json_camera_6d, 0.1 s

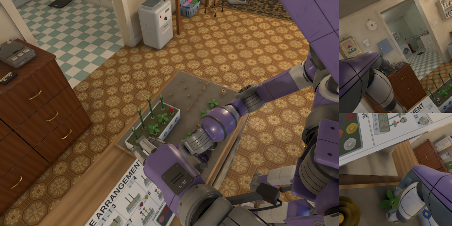R 11 214 946, 2 41 91, -97 21 -8, 22, tips 15 21 125, 15 72 125, 6 44 74, -10 40 66. L -8 103 440, -17 22 96, 63 77 -6, 96, tips 15 12 123, 21 -106 124, 4 -106 125, -13 -107 122. Base. Camera 909, -7 -62 -78
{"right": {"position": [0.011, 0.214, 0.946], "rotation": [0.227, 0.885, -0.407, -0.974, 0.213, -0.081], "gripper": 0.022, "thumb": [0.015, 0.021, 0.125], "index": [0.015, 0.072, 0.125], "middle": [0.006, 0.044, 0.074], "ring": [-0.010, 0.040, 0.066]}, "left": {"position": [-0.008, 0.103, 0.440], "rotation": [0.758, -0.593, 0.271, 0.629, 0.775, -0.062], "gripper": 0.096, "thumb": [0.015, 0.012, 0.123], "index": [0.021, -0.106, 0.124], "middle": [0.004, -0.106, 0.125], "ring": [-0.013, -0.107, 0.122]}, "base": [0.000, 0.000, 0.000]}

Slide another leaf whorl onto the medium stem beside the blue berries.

{"right": {"position": [0.011, 0.218, 0.949], "rotation": [0.227, 0.885, -0.408, -0.974, 0.212, -0.082], "gripper": 0.022, "thumb": [0.015, 0.024, 0.124], "index": [0.015, 0.070, 0.124], "middle": [0.006, 0.044, 0.073], "ring": [-0.010, 0.040, 0.064]}, "left": {"position": [-0.008, 0.103, 0.440], "rotation": [0.758, -0.593, 0.271, 0.629, 0.775, -0.062], "gripper": 0.096, "thumb": [0.015, 0.012, 0.123], "index": [0.021, -0.106, 0.124], "middle": [0.004, -0.106, 0.125], "ring": [-0.013, -0.107, 0.122]}, "base": [0.000, 0.000, 0.000]}
